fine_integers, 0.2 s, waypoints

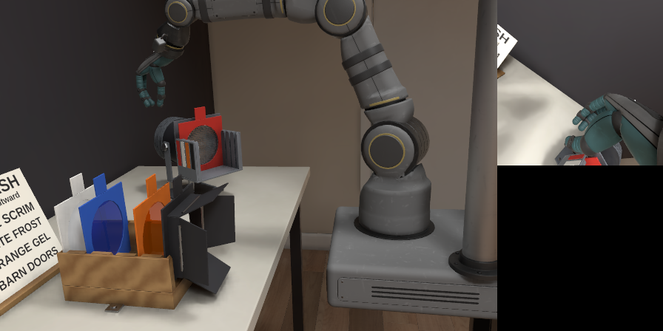R 569 -71 295, -2 -5 -100, 95 -32 0, 19, tips 13 23 105, 18 55 106, 3 56 106. Base. Camera 117 882 413, 24 -94 -26, -97 -23 -6
56886,-7082,29471,25264,18132,-640,1948,1253,2346,10465,1782,5545,10555,298,5561,10558,0,0,0

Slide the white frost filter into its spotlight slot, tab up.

57996,-258,29353,24535,19282,-409,1937,1268,2382,10465,1774,5570,10531,296,5543,10552,9,-16,3
